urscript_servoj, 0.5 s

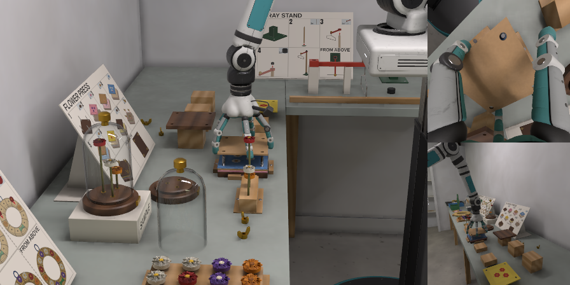R joints -17 47 113 0 20 17, 503 137 77, 0 0 -100, 100 0 0, 150, tips 0 -85 147, 100 -32 140, 49 66 147, -48 67 148, -89 -29 145. Torso joints 864. Base. Camera 409 1856 730, 9 -93 -35, -100 -9 -1
servoj([-0.2973, 0.8157, 1.9715, 0.0033, 0.3472, 0.2975])
rq_move(13)
set_thumb([0.000, -0.085, 0.147])
set_index([0.100, -0.032, 0.140])
set_middle([0.049, 0.066, 0.147])
set_ring([-0.048, 0.067, 0.148])
set_little([-0.089, -0.029, 0.145])
set_torso([0.864])
set_base([0.000, 0.000, 0.0000])

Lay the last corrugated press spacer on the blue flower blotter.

servoj([-0.2970, 0.8424, 1.9614, 0.0032, 0.3305, 0.2971])
rq_move(37)
set_thumb([0.000, -0.072, 0.149])
set_middle([0.046, 0.055, 0.149])
set_ring([-0.046, 0.058, 0.150])
